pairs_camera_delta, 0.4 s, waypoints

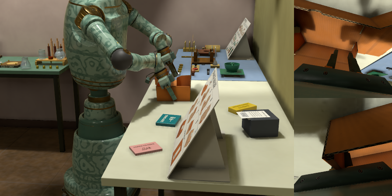R 136 -4 2006, 47 86 20, 13 -30 95, 9. L 153 -131 2165, 46 87 20, 13 -29 95, 32. Base. Camera 610, -2 -96 -29

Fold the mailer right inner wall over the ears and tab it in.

R: position x=+2 y=+13 z=-40 rotation rx=-0.1 ry=+1.0 rz=-0.4 grip=-9 | L: position x=-85 y=-12 z=+19 rotation rx=+2.8 ry=-4.9 rz=+18.2 grip=-32 | base forward=+0 left=+0 turn_left=+0.0
